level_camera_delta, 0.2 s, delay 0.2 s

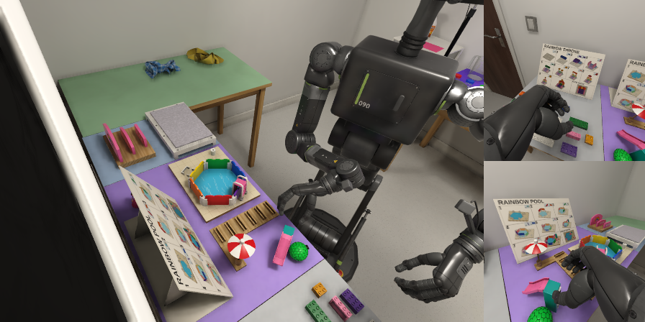R 216 739 521, -33 80 -50, -92 -16 36, 52, tips 15 13 124, 21 80 125, 4 81 125, -13 81 121, -27 83 109. L 420 620 284, -60 76 23, 36 0 93, 18, tips 15 -30 125, 21 -63 125, 4 -63 126, -12 -63 122, -27 -65 109. Base. Camera 884, 5 70 71, 100 -8 0

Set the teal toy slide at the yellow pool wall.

R497530483500502499499t500499500i500500500r500500500 L500500500500500500499t500500500i500500500r500500500l500500500 B500500500
